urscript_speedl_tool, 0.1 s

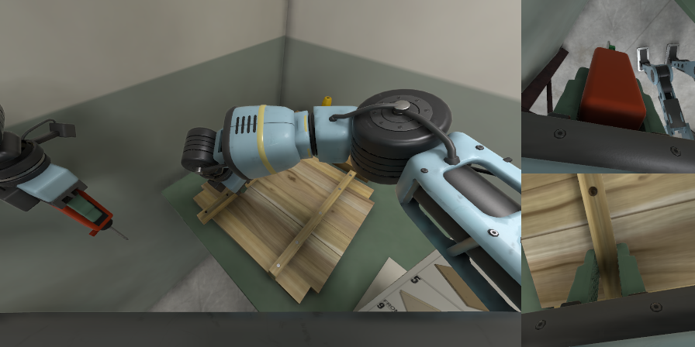R -62 449 328, 24 93 28, 74 1 -68, 21. L -351 336 185, 0 100 -1, 94 -1 -34, 42. Base. Head 0 50. Camera 516, 0 77 64, 100 0 0

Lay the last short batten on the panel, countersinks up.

speedl(in_tool([0.057, -0.060, 0.078, 0.00, 0.00, 0.00]), a=5) # right
rq_move(255) # right
speedl(in_tool([0.000, 0.000, 0.000, 0.00, 0.00, 0.00]), a=5) # left
rq_move(181) # left
set_base([0.000, 0.000, 0.00])
set_head([0.00, 0.00])
